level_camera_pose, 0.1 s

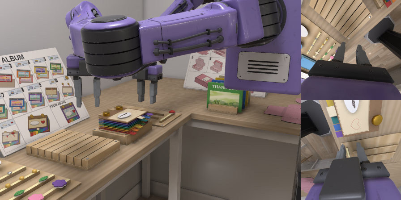R -9 324 1207, -1 100 0, -89 0 46, 36. L -161 248 893, 0 100 0, 99 0 10, 36. Base. Camera 400, 0 26 97, 100 -1 0
R498581552499600500411500546036 L460562473500600500599500510036 B500500500

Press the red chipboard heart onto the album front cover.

R508581565500600500411500546036
